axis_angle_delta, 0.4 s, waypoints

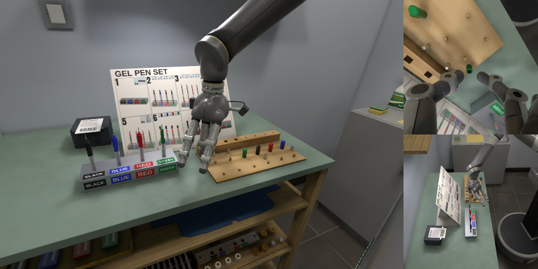R 571 -157 63, -3 5 -100, -50 86 6, 22, tips 0 -24 176, 30 125 157, 0 21 178, -30 125 157. Camera 169 194 389, 69 -56 -46, -62 -79 3

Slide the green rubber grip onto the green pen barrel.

position: 0.0 0.0 -2.8; gripper: 2.3; thumb: 0.0 0.0 0.0; index: 0.0 0.0 0.0; middle: 0.0 0.0 0.0; ring: 0.0 0.1 0.1
